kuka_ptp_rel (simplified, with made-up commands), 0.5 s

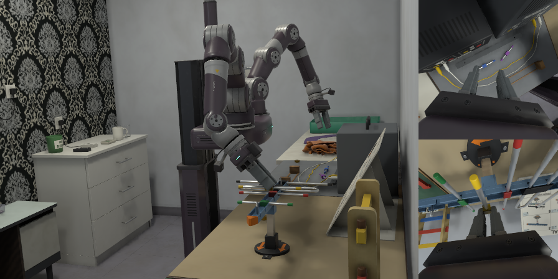R joints 86 35 20 101 -106 -43 33, 233 -584 196, 67 -6 -74, 8 100 -2, 15. L joints 54 35 6 110 36 43 54, 340 421 211, 25 -34 -91, -67 -73 9, 40. Torso joints 746. Base. Camera 437 -1891 535, -27 95 -16, 96 26 -6

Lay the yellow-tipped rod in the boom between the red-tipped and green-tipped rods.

R: PTP_REL {A1 -0.10, A2 0.30, A3 0.17, A4 -0.21, A5 0.35, A6 0.11, A7 -0.35}
R: GRIP(0.0)
